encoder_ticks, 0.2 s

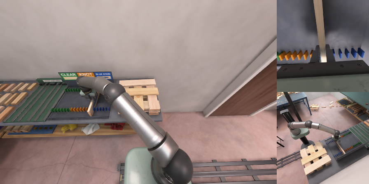R joints -42 65 14 49 -12 64 53, 516 533 81, 1 6 -100, 0 -100 -6, 15. Torso joints 579. Base. Camera 11 147 739, 67 -2 -74, -3 -100 0
1571,2784,2210,2608,1911,2782,2650,15,579,0,0,2048

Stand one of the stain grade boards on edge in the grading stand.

1572,2789,2211,2603,1912,2785,2648,0,579,0,0,2048
